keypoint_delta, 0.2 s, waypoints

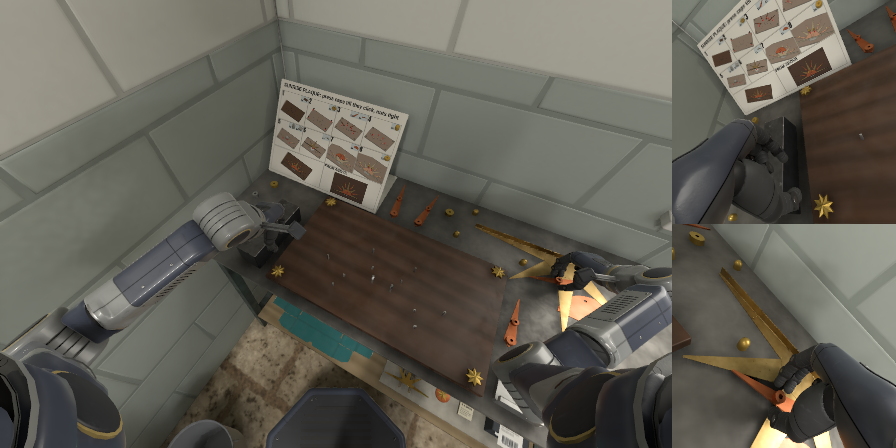R 586 661 318, -2 100 2, 19 -2 98, 24, tips 15 28 124, 24 67 125, 6 66 125, -10 40 66, -22 40 59. L -138 538 364, -1 100 0, -16 0 -99, 21, tips 15 -22 124, 15 -72 125, 7 -43 74, -10 -40 66, -21 -39 60. Base. Head 0 53. Camera 680, 0 80 60, 100 0 0

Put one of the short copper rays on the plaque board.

R500500500505500524495501477t501517495i499491498m500491497r500500496l501500497 L500500499499499496502499505t500499500i500501500m500500500r500500500l499499499 B500500500
